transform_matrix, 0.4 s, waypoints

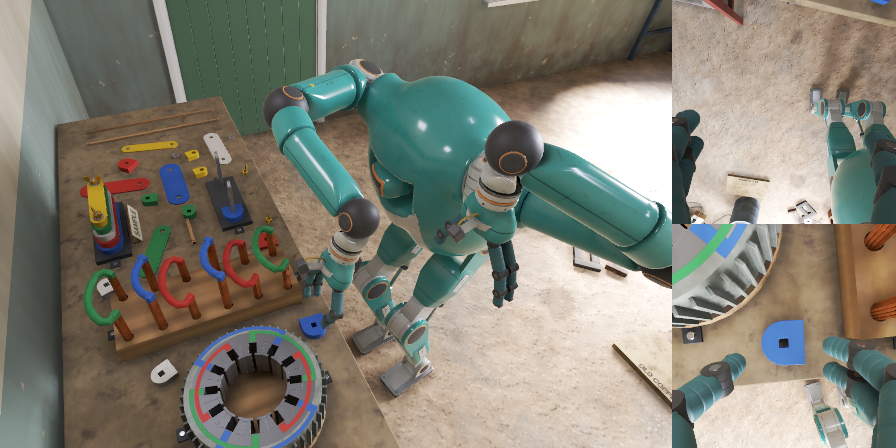R 457 181 78, 30 -6 -95, -20 -98 0, 61, tips 0 -40 145, 12 38 146, -12 39 146. L 269 357 271, 0 0 -100, 0 -100 0, 126, tips 0 75 145, 12 -74 147, -12 -74 147. Base. Camera 739 649 846, -40 -59 -70, -85 53 3
right matrix: 0.935 -0.198 0.296 0.457 -0.188 -0.980 -0.061 0.181 0.302 0.001 -0.953 0.078; gripper: 0.061; thumb: 0.000 -0.040 0.145; index: 0.012 0.038 0.146; middle: -0.012 0.039 0.146
left matrix: 1.000 0.000 0.000 0.269 0.000 -1.000 0.000 0.357 0.000 0.000 -1.000 0.271; gripper: 0.126; thumb: 0.000 0.075 0.145; index: 0.012 -0.074 0.147; middle: -0.012 -0.074 0.147
base: 0.000 0.000 0.000

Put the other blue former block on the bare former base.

right matrix: 0.934 -0.198 0.297 0.459 -0.189 -0.980 -0.059 0.181 0.303 -0.001 -0.953 0.022; gripper: 0.062; index: 0.012 0.039 0.146; middle: -0.012 0.040 0.146
